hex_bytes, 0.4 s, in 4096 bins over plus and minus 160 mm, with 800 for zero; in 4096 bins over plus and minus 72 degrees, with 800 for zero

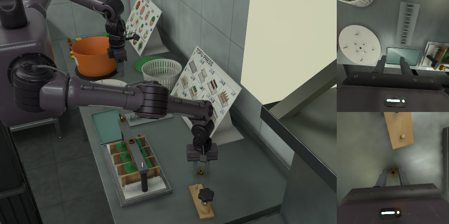R 106 993 1002, 0 100 0, -100 0 -5, 31. L -227 777 1407, 0 100 0, 35 0 -94, 40. Base. Camera 1008, -1 58 81, 100 2 0

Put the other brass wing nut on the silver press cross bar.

80780281D800800800EF0800800800800800800A2D800800800
